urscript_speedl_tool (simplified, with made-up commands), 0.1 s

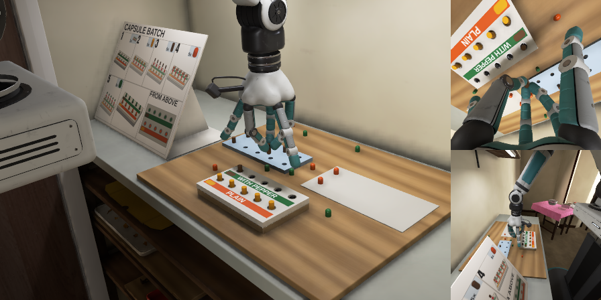R 56 363 812, 1 100 0, 77 -1 64, 5, tips 0 -10 147, 96 -31 143, 7 9 146, -6 8 147, -99 -32 140. Base. Camera 451, -3 41 91, 100 8 0

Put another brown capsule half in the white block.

speedl(in_tool([-0.009, -0.124, 0.004, 0.00, 0.00, 0.00]), a=5)
rq_move(255)
set_thumb([0.000, 0.000, 0.000])
set_index([0.000, 0.000, 0.000])
set_middle([-0.011, -0.001, -0.001])
set_ring([0.000, 0.000, 0.000])
set_little([0.000, 0.000, 0.000])
set_base([0.000, 0.000, 0.00])
